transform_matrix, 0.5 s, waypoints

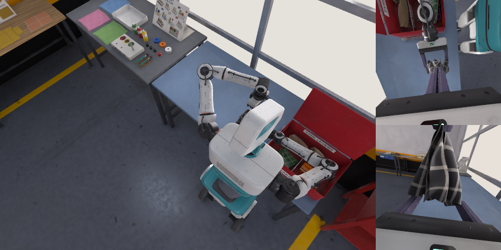R 371 196 150, 3 97 -24, 100 -3 0, 100. L 355 145 308, 0 0 -100, -100 3 0, 3. Base. Camera -379 -138 1489, 30 39 -87, 69 -72 -8
right matrix: 0.007 1.000 0.027 0.371 0.242 -0.028 0.970 0.196 0.970 -0.001 -0.243 0.150; gripper: 0.100
left matrix: -0.030 -1.000 -0.002 0.355 -1.000 0.030 -0.002 0.145 0.002 0.002 -1.000 0.308; gripper: 0.003
base: 0.000 0.000 0.000

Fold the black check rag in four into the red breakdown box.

right matrix: 0.007 1.000 0.027 0.371 0.242 -0.028 0.970 0.195 0.970 -0.001 -0.243 0.150; gripper: 0.094
left matrix: -0.037 -0.999 -0.004 0.355 -0.999 0.037 -0.001 0.145 0.002 0.004 -1.000 0.308; gripper: 0.005
base: 0.000 0.000 -0.001
